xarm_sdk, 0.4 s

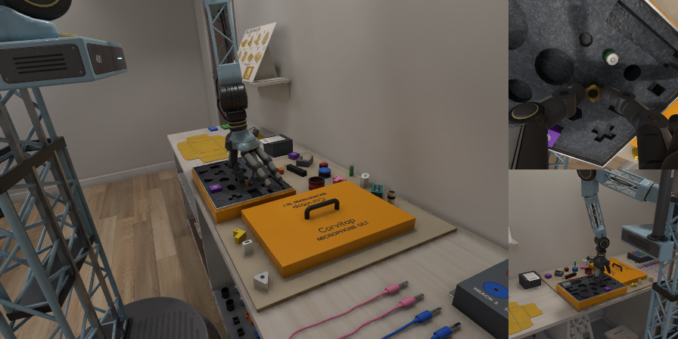R 490 152 833, 5 -4 -100, 64 -77 6, 18, tips 0 -22 176, 30 115 165, 0 19 179, -30 117 164. Base. Camera 353 -745 1242, 17 91 -39, 97 -22 -9
arm.set_servo_cartesian([489.7, 151.9, 833.4, 176.5, -0.5, 39.6])
arm.set_gripper_position(100)
arm.move_thumb(0.0, -22.0, 175.8)
arm.move_index(30.3, 114.8, 164.7)
arm.move_middle(0.0, 19.2, 178.6)
arm.move_ring(-30.3, 116.8, 163.5)
base.move(0.0, 0.0, 0.0)

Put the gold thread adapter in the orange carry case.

arm.set_servo_cartesian([487.5, 147.3, 835.3, 176.4, -0.5, 39.6])
arm.set_gripper_position(19)
arm.move_thumb(0.0, -19.2, 174.9)
arm.move_index(30.3, 108.6, 169.1)
arm.move_middle(0.0, 13.7, 176.7)
arm.move_ring(-30.3, 109.3, 168.3)
base.move(0.1, 0.0, 0.0)
